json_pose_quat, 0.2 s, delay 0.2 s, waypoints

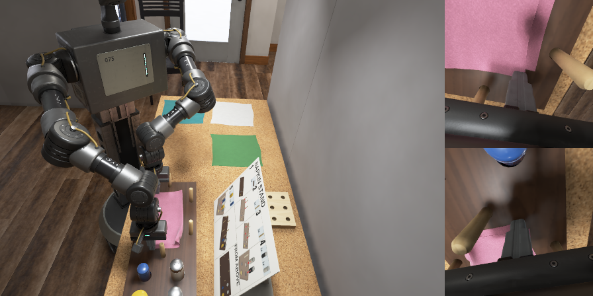R 623 -227 43, 0 0 -100, -61 -80 0, 0. L 419 -84 44, 0 -1 -100, -61 -80 0, 0. Base. Camera 1126 -419 934, -54 53 -65, 66 75 6
{"right": {"position": [0.623, -0.227, 0.043], "rotation": [0.000, -0.948, 0.319, 0.002], "gripper": 0.000}, "left": {"position": [0.419, -0.084, 0.044], "rotation": [0.002, 0.947, -0.320, 0.003], "gripper": 0.000}, "base": [0.000, 0.000, 0.000]}

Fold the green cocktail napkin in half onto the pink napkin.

{"right": {"position": [0.624, -0.227, 0.081], "rotation": [0.001, -0.947, 0.322, -0.002], "gripper": 0.040}, "left": {"position": [0.419, -0.084, 0.079], "rotation": [0.000, 0.946, -0.324, -0.001]}}
